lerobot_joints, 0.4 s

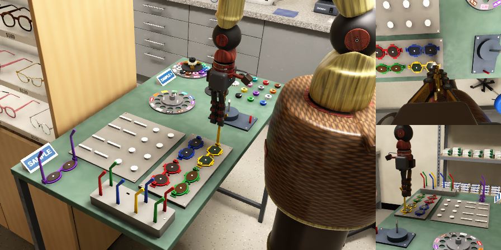R joints 17 23 18 136 4 2 5, 351 -95 109, 1 0 -100, -42 -91 0, 3. Torso joints 414. Base. Camera 378 920 754, 6 -83 -55, -100 -9 3
{"j1.pos": 16.7, "j2.pos": 23.4, "j3.pos": 17.9, "j4.pos": 136.0, "j5.pos": 3.6, "j6.pos": 2.2, "j7.pos": 4.7, "grip.pos": 2, "t1.pos": 413.8, "forward.pos": 0.0, "left.pos": 0.0, "turn_left.pos": 0.0}

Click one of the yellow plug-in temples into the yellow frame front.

{"j1.pos": 16.8, "j2.pos": 23.6, "j3.pos": 18.3, "j4.pos": 135.6, "j5.pos": 4.2, "j6.pos": 2.0, "j7.pos": 4.1, "grip.pos": 0, "t1.pos": 413.8, "forward.pos": 0.0, "left.pos": 0.0, "turn_left.pos": 0.0}
